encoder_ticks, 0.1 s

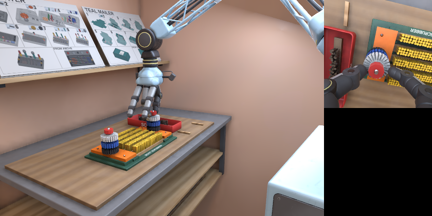R joints 42 45 48 95 -38 58 -90, 755 -117 129, 0 -1 -100, -32 95 0, 39, tips 0 -33 176, 30 125 157, 0 29 178, -30 124 157. Torso joints 496. Camera 67 575 376, 66 -72 -24, -74 -67 -2
2522,2558,2594,3124,1612,2713,1028,39,0,-33,176,30,125,157,0,29,178,-30,124,157,496

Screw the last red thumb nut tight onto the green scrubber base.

2522,2558,2593,3122,1612,2715,1027,38,0,-32,176,30,124,157,0,29,178,-30,124,157,496
